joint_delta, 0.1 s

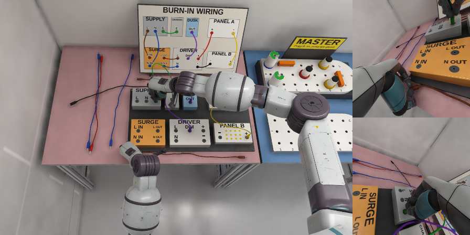R joints 90 27 -97 81 65 -38 26, 807 40 90, 5 5 -100, 77 64 7, 0, tips 20 51 153, 34 62 154, 9 61 153. L joints 15 12 -14 119 -15 -94 43, 575 212 -4, 0 1 -100, -85 -52 0, 0, tips 24 -44 133, 27 -70 135, 9 -56 79. Torso joints 552. Base. Camera 216 198 1201, 38 -18 -91, -28 -96 7

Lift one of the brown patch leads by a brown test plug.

R499499500496502502497500t504522492i497490496m499492496 L501500500499500500500500t500496498i501504498m500500500
